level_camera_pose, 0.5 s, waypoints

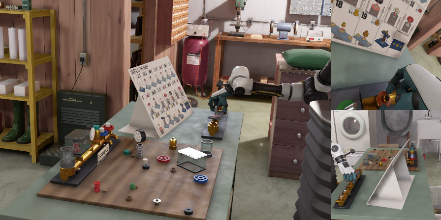R 263 550 1856, 1 100 0, -60 0 80, 12, tips 17 28 107, 18 64 108, 6 45 64, -10 43 56, -22 41 52. Base. Camera 1482, 1 28 96, 100 -4 0
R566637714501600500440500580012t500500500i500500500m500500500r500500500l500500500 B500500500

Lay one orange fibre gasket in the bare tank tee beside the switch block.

R566638714501600500440500580014t500498500i500502500
